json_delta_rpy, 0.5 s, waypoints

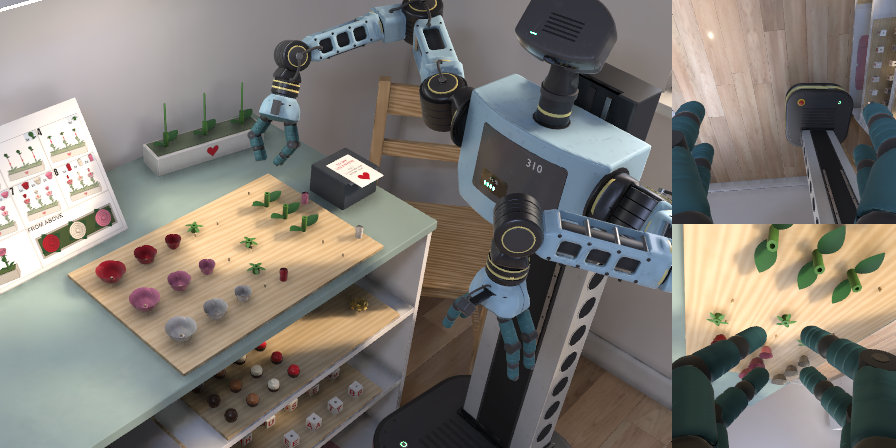R 303 -498 963, 43 27 -86, -55 83 -2, 24, tips 19 -20 131, 19 20 131, -19 21 132, -19 -20 132. L 447 233 1087, 0 0 -100, 0 -100 0, 112, tips 19 66 131, 19 -66 131, -19 -66 131, -19 66 131. Base. Camera 1291 760 2012, -55 -57 -61, -76 64 8

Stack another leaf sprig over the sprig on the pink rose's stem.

{"right": {"position": {"x": -19.8, "y": 36.5, "z": -89.4}, "rotation": {"roll": 0.6, "pitch": 0.8, "yaw": 16.1}, "thumb": {"thumb_x": 0.0, "thumb_y": 0.1, "thumb_z": 0.0}, "index": {"index_x": 0.0, "index_y": -0.2, "index_z": -0.1}, "middle": {"middle_x": 0.0, "middle_y": 0.1, "middle_z": 0.0}, "ring": {"ring_x": 0.0, "ring_y": -0.1, "ring_z": 0.0}}, "left": {"position": {"x": 0.2, "y": -0.2, "z": -0.1}, "rotation": {"roll": 0.0, "pitch": -0.1, "yaw": 0.0}}, "base": {"forward": 0.0, "left": -0.1, "turn_left": 0.0}}
